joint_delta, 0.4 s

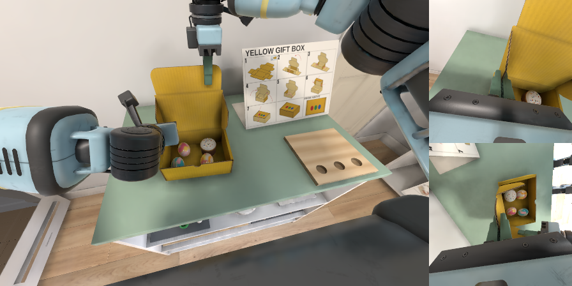R joints 144 11 -100 59 -64 98 -39, 596 -80 255, -5 3 -100, -100 5 5, 2. L joints 131 27 -105 126 -145 89 -75, 544 73 152, 84 -1 -54, -2 -100 0, 2. Torso joints 356. Base. Head -12 50. Camera 207 -16 452, 63 -13 -77, -21 -98 0

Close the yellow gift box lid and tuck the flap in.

R500501501502501500493498 L501501501499500495496520 B500500500 E499500
